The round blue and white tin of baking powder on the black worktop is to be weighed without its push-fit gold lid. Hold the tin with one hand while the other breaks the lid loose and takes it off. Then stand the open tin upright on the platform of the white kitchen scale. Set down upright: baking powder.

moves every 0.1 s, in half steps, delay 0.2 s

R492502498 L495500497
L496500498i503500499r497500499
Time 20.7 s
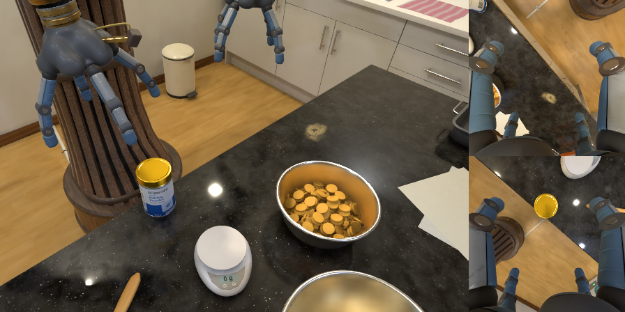C543 R440598384516599498423511437195t500390679i609500679m500609679r391500679e324558389 L513599466499599487426509567195t500610679i610500679m500390679r390500679e540538575

R502500501 L499502502i513500495r487500495
R500502500500500500500 L498502504500500500500i523500489r477500489
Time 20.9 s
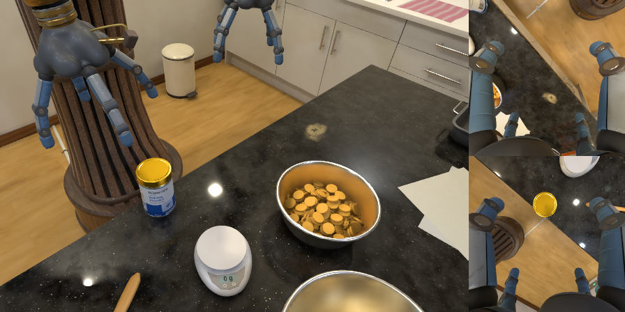C543 R440598384516599498423511437195t500390679i609500679m500609679r391500679e324558390 L513599465499599487427509567195t500610679i610500679m500390679r390500679e541538574

Li529500483r471500483
L492498498i523500484r477500484
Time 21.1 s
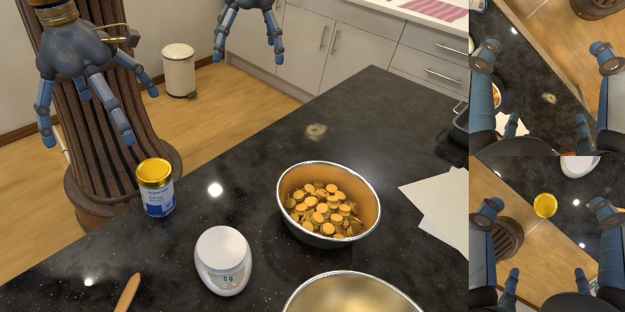C543 R440598384516599498423511437195t500390679i609500679m500609679r391500679e325558389 L513599466499599487426509567195t500610679i614500677m500390679r386500677e541539575

Li513500490r487500490
Li506500495r494500495
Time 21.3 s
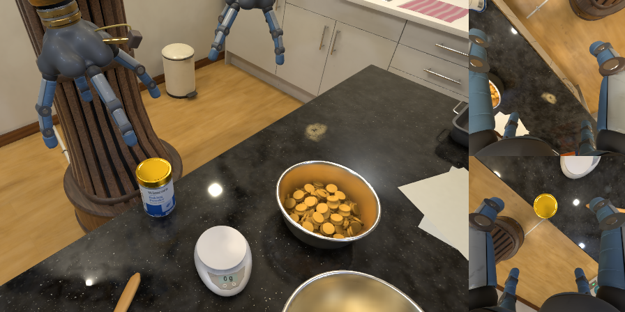C543 R441598384516599498423511437195t500390679i609500679m500609679r391500679e325558389 L513600466499599487426508567195t500610679i637500665m500390679r363500665e540539575

Li504500496r496500496
Lm500501500
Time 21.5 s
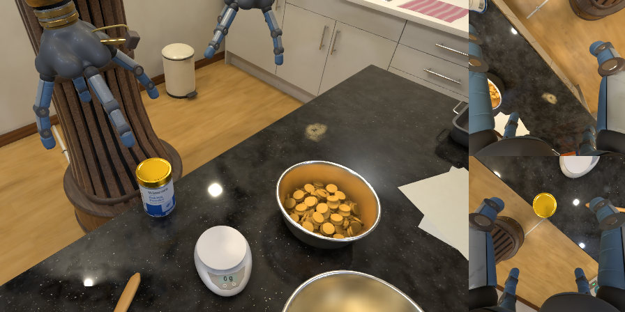C543 R440599383516599498423511437195t500390679i609500679m500609679r391500679e324558389 L512599465499599487427508567195t500610679i643500660m500390679r357500660e540538575

R502502510496498498500t500506500i494500500m500494500r506500500 L499500502500498500500t500494500i502500498m500506500r498500498
R505506516493496496500t500512500i489500500m500489500r511500500 L495502497497496501500t500488500m500512500
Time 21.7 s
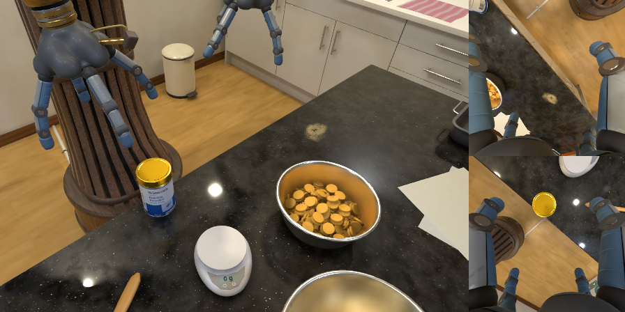C543 R440598383516599498423511437195t500390679i609500679m500609679r391500679e324558389 L512599465499599487427509567195t500610679i644500660m500390679r356500660e540538574

R501514514488492493500t500511500i489500500m500489500r511500500 L487502486496494503500t500488500m500512500
R494524508481490492500t500508500i489500500m500489500r511500500 L478502473496492503500t500491500m500511500
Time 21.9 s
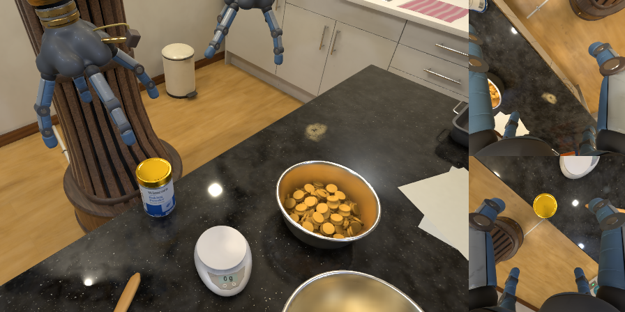C543 R441599385517598496424511436192t500394679i606500679m500606679r394500679e324558389 L513599466499599486426509567192t500606679i643500661m500394679r357500661e540538575

R490532506476488490500t500506500i489500500m500489500r511500500 L470504459495492502500t500494500m500511500
R491536509471484487500t500505500i489500500m500489500r511500500e490522506 L466508450494490503500t500495500m500511500
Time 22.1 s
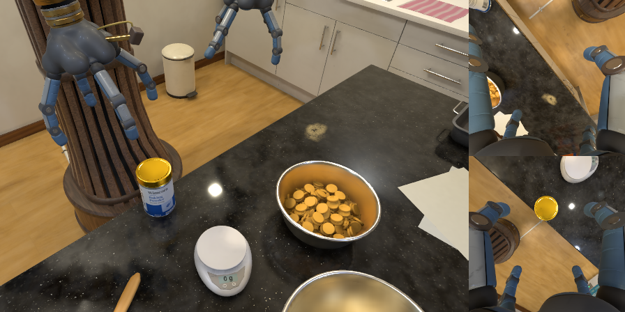C543 R441600386520598491427509433176t500402679i598500679m500598679r402500679e323559389 L512600464498599485424509564174t500597679i643500660m500403679r357500660e540539575

R492540511467482485500t500506500i496500500m500496500r504500500e485524508 L462508443493488505500t500495500m500511500
R491542513464480483500t500507500i496500500m500496500r504500500 L458508439491486504500t500493500m500511500
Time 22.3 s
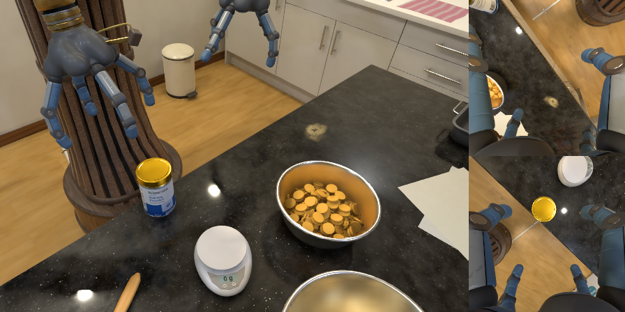C543 R441604386524596483430505429165t500406679i591500679m500591679r409500679e320562390 L508600459498598483422509562164t500593679i643500660m500410679r357500660e540540571

R492544514464480483500t500499500i499500500m500499500r501500500 L457510436491486504500t500492500m500511500
R492544514463480485500t500509501i478500500m500478500r522500500 L457510436490486506500t500492500m500512500
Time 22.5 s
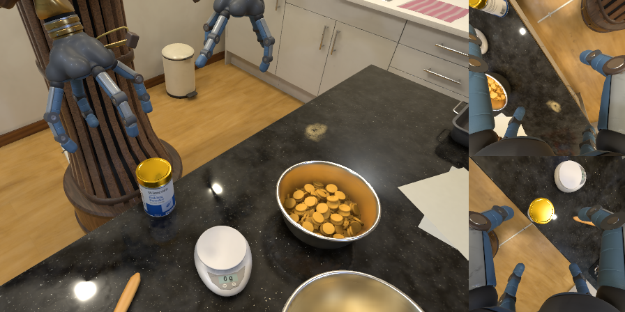C543 R440608387531591473435499424158t500410679i588500679m500588679r412500679e315564392 L504601452497598480419509558154t500590679i643500660m500416679r357500660e539541565

R492544514463480485500t500500499i499500500m500499500r501500500e479540518 L456510438490484506500t500492500m500512500
R491546513464480483500t500506500i494500500m500494500r506500500e476540524 L455510435490484506500t500492500m500510500
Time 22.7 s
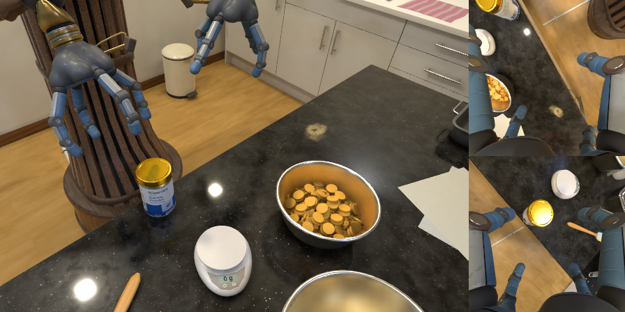C543 R440612388539584463441492419156t500411679i586500679m500586679r414500679e309569394 L500602445496597477415509553142t500584679i643500660m500423679r357500660e538543559

R490546510464480483500t500500499i509500499m500509499r491500499 L453510434490486506500t500492500m500505500
R490546510464480483500 L453512434490486506500t500492500m500503500
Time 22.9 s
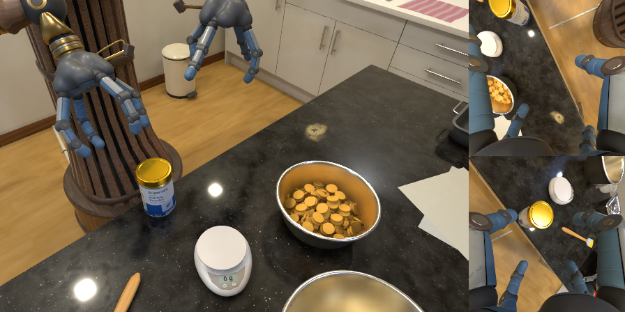C543 R440617390547576455447483417144t500415679i578500680m500578680r422500680e304573397 L496603438495596474412509547130t500580679i643500660m500430679r357500660e537544554

R490546510464482483500e474554536 L454512437490486506500t500492500m500502500e482536454
R493546510464482483500 L454512437490486506500t500500499m500503500e481538456
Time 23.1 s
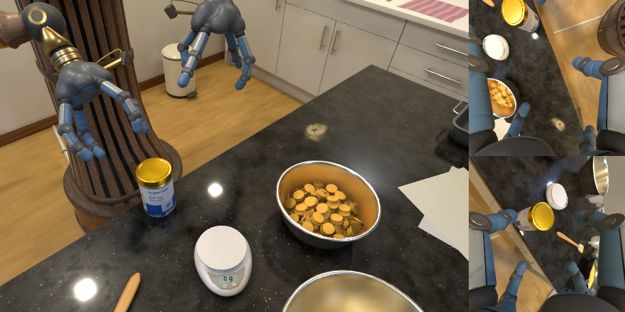C543 R440620390553569450451477416144t500416679i579500679m500579679r421500679e298578402 L492604432495596471410508543123t500576679i643500660m500433679r357500660e535546548

R493546510463480485500 L456514438491486504500t500488498i501500499m500521496r499500499e479534455
R491546509463480485500 L457514436489484503500t500497500i503500497m500501500r497500497
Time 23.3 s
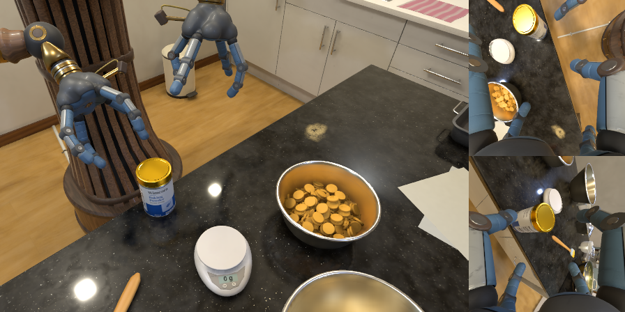C543 R440626392562556444456466417149t500416679i584500679m500584679r416500679e292584407 L486605423494594467407507536116t500570679i643500660m500434679r357500660e533548542

R491546509464480483500 L454514437488484505500m500498500
R491548509464480483500 L453516439490486506500t500501501i505500496m500490502r495500496
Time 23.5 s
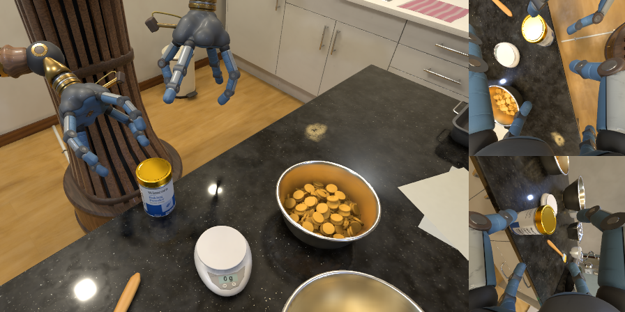C543 R440629392567547443459459418149t500416679i584500679m500584679r416500679e287589413 L483607418494593465406506532109t500569678i643500660m500440678r357500660e531551536

R492546507466480484500 L455516440491486504500m500495500
R493544505467482485500e493570573 L457518441491486504500i503500497m500497500r497500497
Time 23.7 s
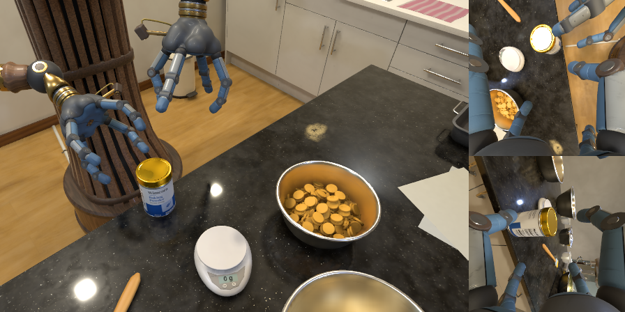C543 R439634394576532443463448423149t500416679i584500679m500584679r416500679e282596421 L477608409494591460403505525107t500566679i643500661m500439679r357500661e528553530

R493540505471484487500e503570574 L459516444491488504500
R494534503474486489500e510570578 L464516449491490504500
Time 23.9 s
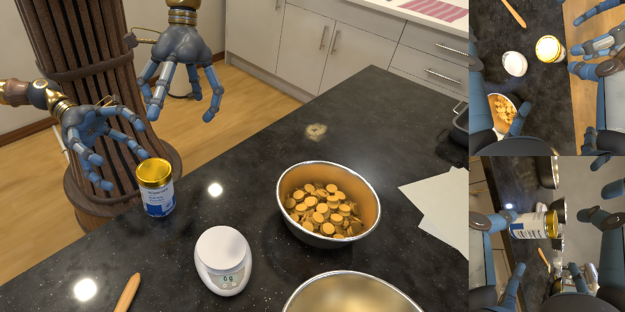C543 R439639395581520445465441427149t500416679i584500679m500584679r416500679e277604431 L473610402495590457402504519109t500565679i646500658m500436679r354500658e525554524

R494526503478488490500e517562566 L467514455494490503500
R495522502483490493500e521540536 L470512463494492503500
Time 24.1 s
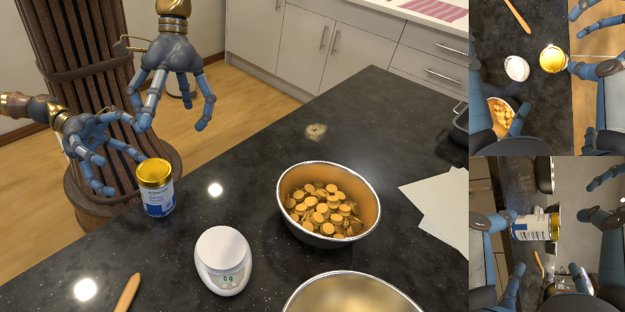C543 R439642396585510448466435432149t500416679i584500679m500584679r416500679e275611441 L469612396495589455401502515110t500565679i646500657m500436679r354500657e522556519

R496514500491494495500 L476510469495492502500
R496508500496498498500 L481508476495494502500
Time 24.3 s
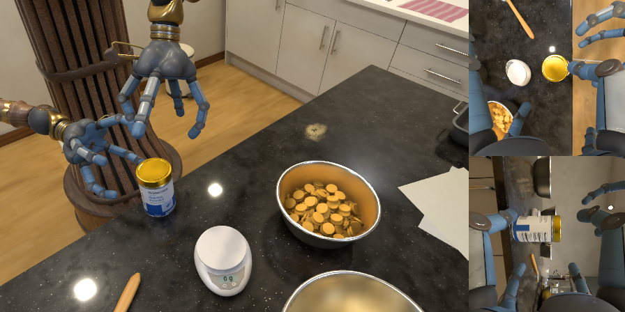C543 R439645396587504451467431436149t500416679i584500679m500584679r416500679e275617450 L465613391496588453401501511110t500565679i646500657m500436679r354500657e519558515

L485506485
hold
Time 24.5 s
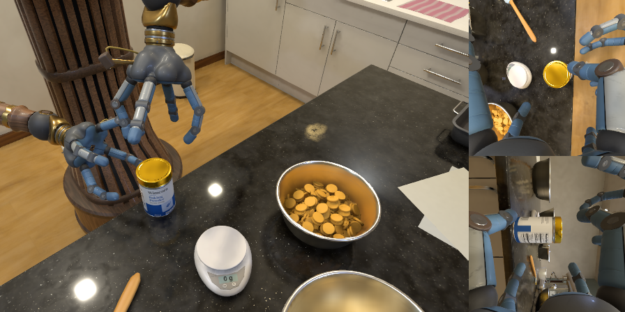C543 R439645397588502452467430437149t500416679i584500679m500584679r416500679e275619453 L463614388496587451400501508110t500565679i646500657m500436679r354500657e516559513

L496500500
R496500500
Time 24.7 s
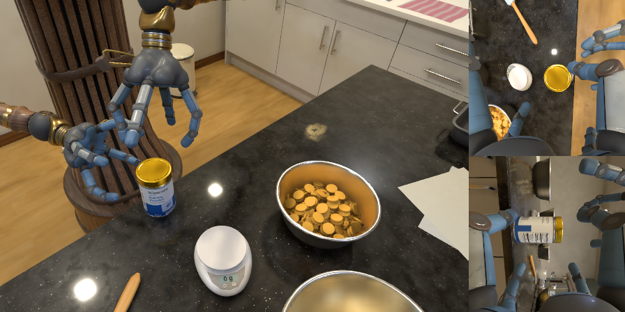C543 R439646396588502452467430437149t500416679i584500679m500584679r416500679e275619453 L463615387496587450400500508110t500565679i646500657m500435679r354500657e515560512

hold
hold
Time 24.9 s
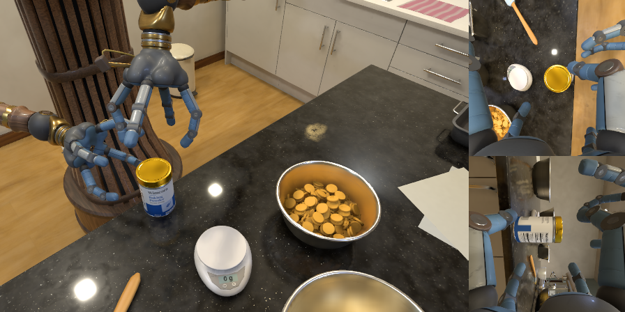C543 R439646397588502452467429437149t500416679i584500679m500584679r416500679e275619453 L462615386496587450400500508110t500565679i646500657m500435679r354500657e515560511

hold
L491502500
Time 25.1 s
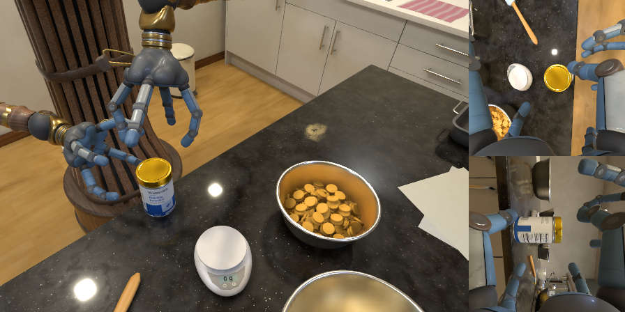C543 R439645397588502452467429437149t500416679i584500679m500584679r416500679e275619453 L463615387496587450400500508110t500565679i646500657m500435679r354500657e515560512

hold
L494502499
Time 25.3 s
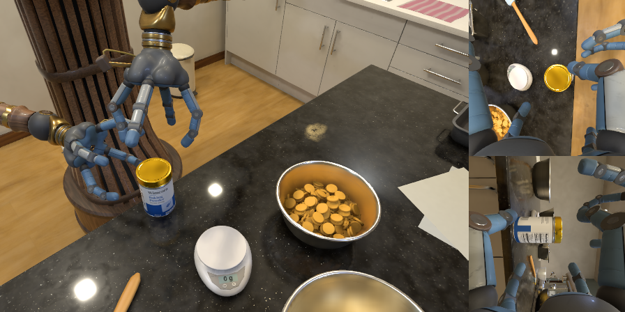C543 R439645396588502452467429437149t500416679i584500679m500584679r416500679e275619453 L463615387496587450400500508110t500565679i646500657m500435679r354500657e515560512

L496500500
hold
